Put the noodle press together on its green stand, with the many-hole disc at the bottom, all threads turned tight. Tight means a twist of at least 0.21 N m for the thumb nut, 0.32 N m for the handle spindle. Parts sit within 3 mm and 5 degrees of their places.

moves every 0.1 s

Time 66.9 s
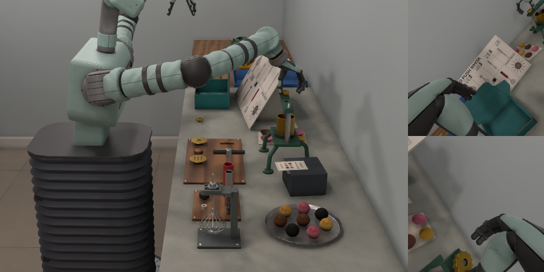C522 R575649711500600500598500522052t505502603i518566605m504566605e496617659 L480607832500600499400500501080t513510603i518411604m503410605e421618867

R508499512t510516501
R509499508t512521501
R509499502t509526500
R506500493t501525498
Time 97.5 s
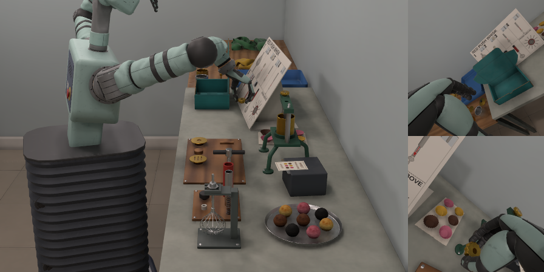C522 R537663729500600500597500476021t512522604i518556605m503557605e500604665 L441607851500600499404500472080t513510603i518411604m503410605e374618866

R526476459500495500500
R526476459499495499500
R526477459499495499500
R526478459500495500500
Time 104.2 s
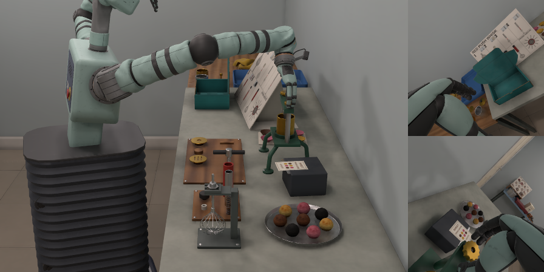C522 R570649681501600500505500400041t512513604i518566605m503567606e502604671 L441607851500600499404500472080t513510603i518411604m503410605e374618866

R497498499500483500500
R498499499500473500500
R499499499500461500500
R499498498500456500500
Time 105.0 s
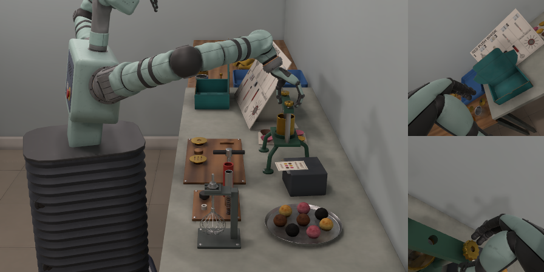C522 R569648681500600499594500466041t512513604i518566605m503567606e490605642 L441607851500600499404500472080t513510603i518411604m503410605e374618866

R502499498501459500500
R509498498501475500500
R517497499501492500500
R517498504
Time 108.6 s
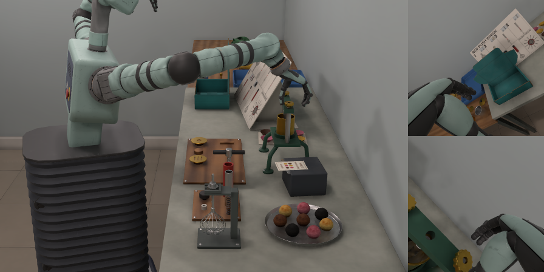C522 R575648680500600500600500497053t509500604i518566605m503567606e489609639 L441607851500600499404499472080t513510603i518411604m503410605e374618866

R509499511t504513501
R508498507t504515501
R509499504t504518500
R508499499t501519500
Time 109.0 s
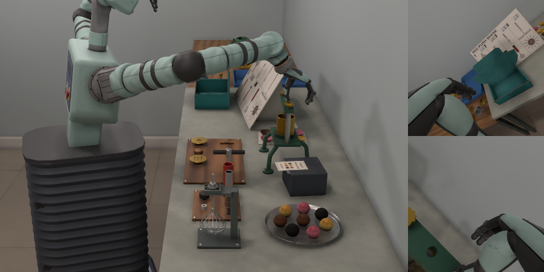C522 R578648684500600500600500497045t516508605i518566605m503567606e492609644 L440607851500600499404500472080t513510603i518411604m503410605e374618866

R505499494t498516499
R499499490
R493498487t498500500
R490498486t497495501
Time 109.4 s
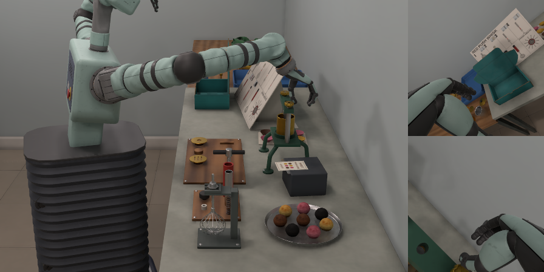C522 R578649680500600500600500497028t518525603i518566605m503567606e491609642 L441607851500600499404499472080t513510603i518411604m503410605e374618866

R489498487t494489501
R491499491t492483502
Rt491477502
Rt493473502
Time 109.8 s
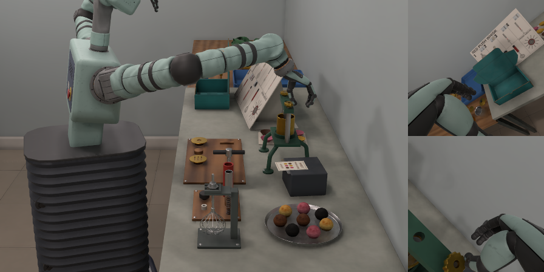C522 R577648677500600500600500497029t509525602i518566605m503567606e489609639 L441607850500600499404499472080t513510603i518411604m503410605e374618866

Rt497472502
Rt501476500
Rt504486500
Rt504501500
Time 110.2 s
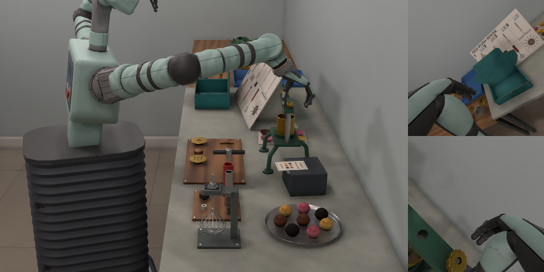C522 R576649678500600500600500497055t509498604i518566605m503567606e489609639 L441607851500600499404500472080t513510603i518411604m503410605e374618866

R499499499t504511501
R495499496t503513501
R492498496t503514501
R494498499t502513500
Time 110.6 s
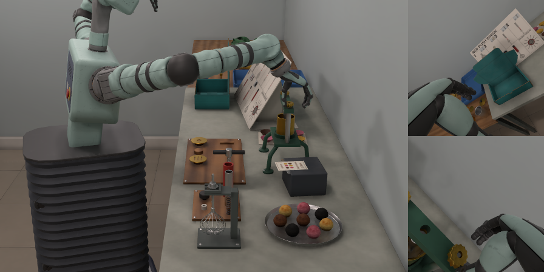C522 R574648677500600500600500497045t512509605i518566605m503567606e488609638 L441607850500600499404500472080t513510603i518411604m503410605e374618866

R497499503t502511499
R500499508
R504498511
R507498513t506508500
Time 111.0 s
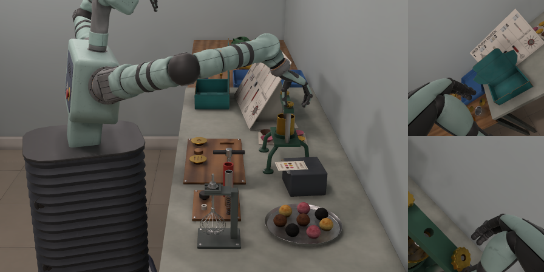C522 R574649679500600500600500497045t505508604i518566605m503567606e489609639 L441607850500600499404500472080t513510603i518411604m503410605e374618866

R510499515t510509500
R511498514t514513500
R511498511t517520500
R511498506t518525500
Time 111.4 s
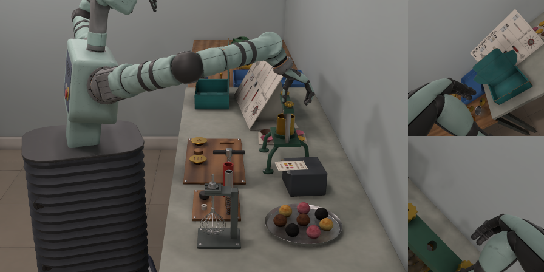C522 R577648683500600500600500497048t518506605i518566605m503567606e492609643 L440607850500600499404500472080t513510603i518411604m503410605e374618866

R510500498t508527498
R502500491t500510499
R493498487t494495501
R488496486t493489502
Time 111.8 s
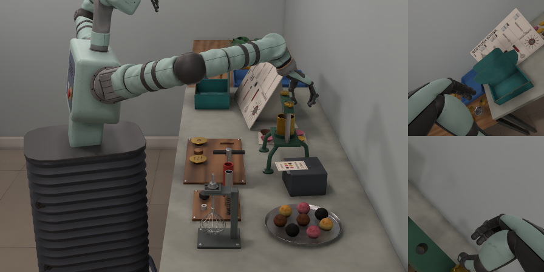C522 R578649680500600500600500497029t520525603i518566605m503567606e491609642 L441607851500600499404499472080t513510603i518411604m503410605e374618866

R487497488t493489501
R488500490t491483502
R487501492t489477502
R488500497t489471503
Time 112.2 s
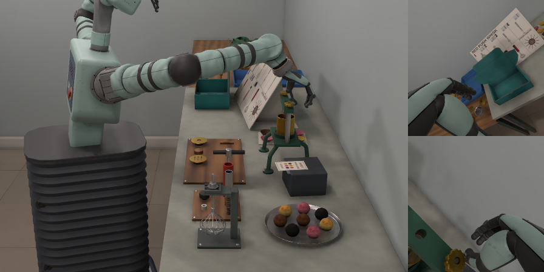C522 R575649676500600500600500496025t511529601i518566605m503567606e488609638 L442607851500600499404499472080t513510603i518411604m503410605e374618866

R490500502t492466503
R496500509t498472500
R504499513t503494500
R509500513t505508501
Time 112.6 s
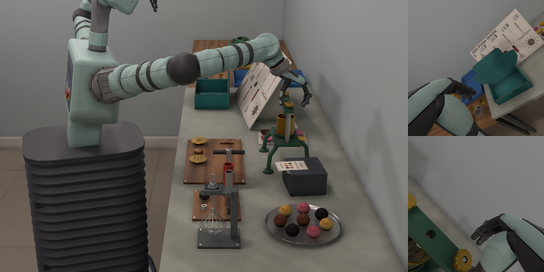C522 R574649680500600500600500497054t509500604i518566605m503567606e489609639 L440607851500600499404500472080t513510603i518411604m503410605e374618866

R510500511t505513501
R509498507t504514501
R509498504t504518500
R507499499t501519500
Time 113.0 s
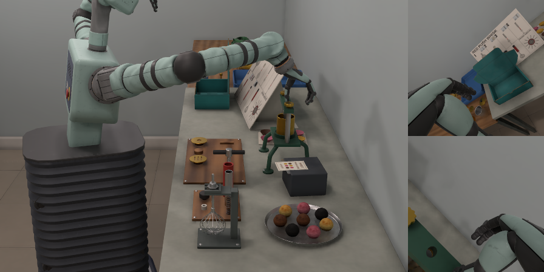C522 R578649684500600500600500497046t516508605i518566605m503567606e492609643 L440607851500600499404500472080t513510603i518411604m503410605e374618866

R504500494t498516499
R499499490t497509499
R494498487t497504499
R490498486t496499500
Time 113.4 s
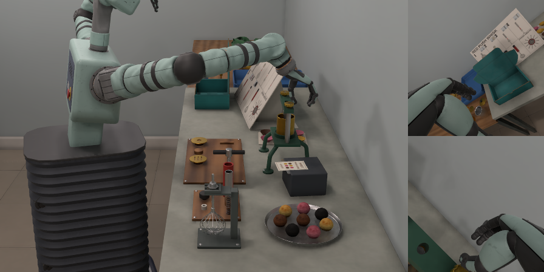C522 R578649680500600500600500497028t517525603i518566605m503567606e491610642 L441607851500600499404499472080t513510603i518411604m503410605e374618866

R488499487t494493501
R488500489t493487502
R488500492t493480503
R489499498t495476503
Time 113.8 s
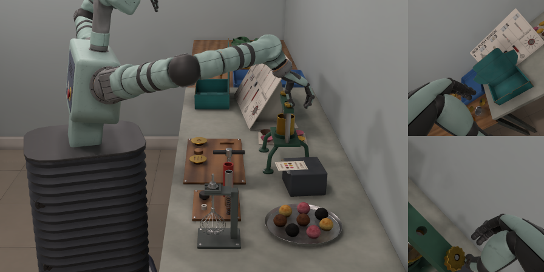C522 R575649676500600500600500497031t509522603i518566605m503567606e488609637 L441607850500600499404499472080t513510603i518411604m503410605e374618866

R493499505t499476502
R499499510t501484500
R504499511t503499500
R507499511t503506501
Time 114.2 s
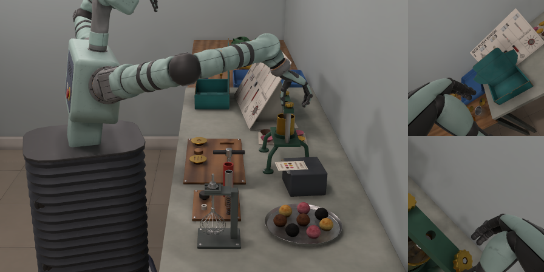C522 R574649680500600500600500497052t508502604i518566605m503567606e489609639 L441607851500600499404499472080t513510603i518411604m503410605e374618866

R508499511t505510501
R510498508t506514501
R511499506t506518500
R509500500t502521500
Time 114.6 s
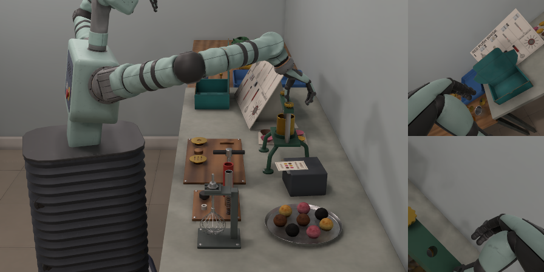C522 R578649684500600500600500497044t516509605i518566605m503567606e492610643 L441607851500600499404500472080t513510603i518411604m503410605e374618866

R505500494t499517499
R498499490t499509499
R493497487t498497500
R490497487t497492501
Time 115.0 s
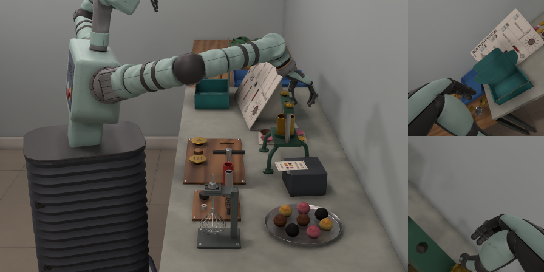C522 R578649680500600500600500497029t517525603i518566605m503567606e491610642 L441607851500600499404500472080t513510603i518411604m503410605e374618866

R488499488t495487501
R487501489t493482502
R487501492t492476502
R488500497t492470503
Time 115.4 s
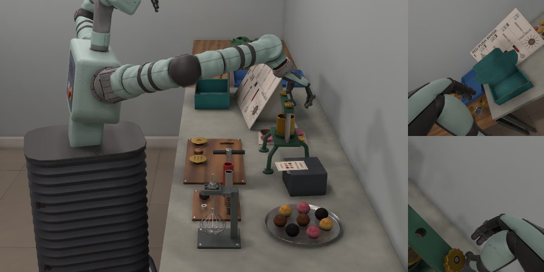C522 R575649676500600500600500497030t510524603i518566605m503567606e488610637 L441607850500600499404499472080t513510603i518411604m503410605e374618866

R490499504t497468502
R497499510t500478499
R502500511t503501500
R495502507t504511501
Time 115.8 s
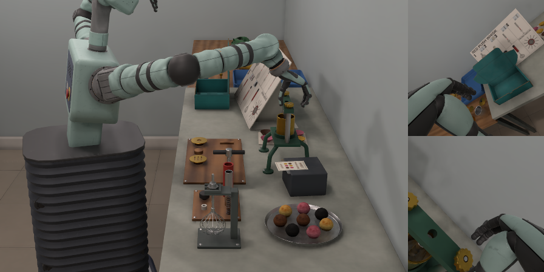C522 R573649680500600500600500497052t510501604i518566605m503567606e488610638 L441607851500600499404499472080t513510603i518411604m503410605e374618866

R484502502t503513501
R485500499500499499500
hold
R499498499500499500500
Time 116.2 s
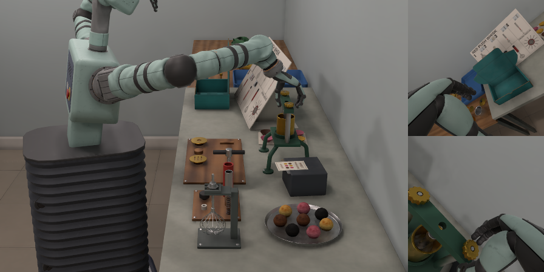C522 R569650680501600500600499498042t512512605i518566605m503567606e486609635 L440607850500600499404500472080t513510603i518411604m503410605e374618866

hold
hold
hold
R498498499t500502500i500497500m501497500
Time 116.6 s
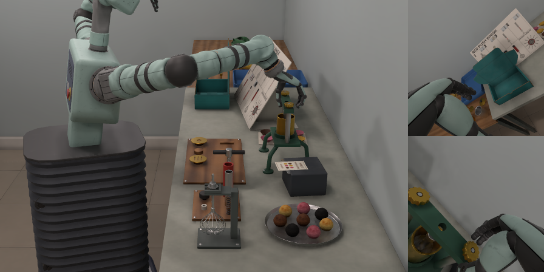C522 R570650680500600499600500498042t512512605i518566605m503567606e486609636 L441607851500600499404499472080t513510603i518411604m503410605e374618866

Rt500507500i500492500m501491500
Rt500511500i500488500m500487500
Rt500511500i500488500m500488500
Rt500510500i500499500m500494500
